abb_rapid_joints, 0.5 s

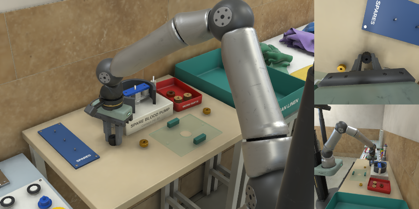R joints 29 38 46 102 -33 54 -79, 553 46 17, 0 0 -100, 94 34 0, 27. Torso joints 414. Camera -239 576 710, 64 -57 -52, -66 -75 1
MoveAbsJ [28.5,38.2,45.7,102.2,-32.9,54.0,-78.7], vmax, fine, tool0;
g_MoveTo 26.9;
Set_torso [413.5];

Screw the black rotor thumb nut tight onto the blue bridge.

MoveAbsJ [32.8,33.2,50.8,96.8,-28.2,63.6,-88.9], vmax, fine, tool0;
g_MoveTo 0.4;
